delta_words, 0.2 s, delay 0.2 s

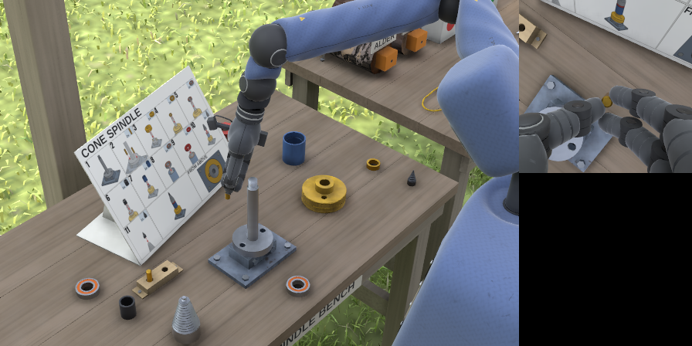R -57 1159 1410, -23 97 -8, 17 12 98, 0, tips 0 -12 175, 15 13 178, -15 3 175. Base. Camera 1297, 0 62 78, 100 -1 0

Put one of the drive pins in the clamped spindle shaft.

R right 89 up 9 near 14 tipaway 0t500508496i500487495m500499500 B500500500
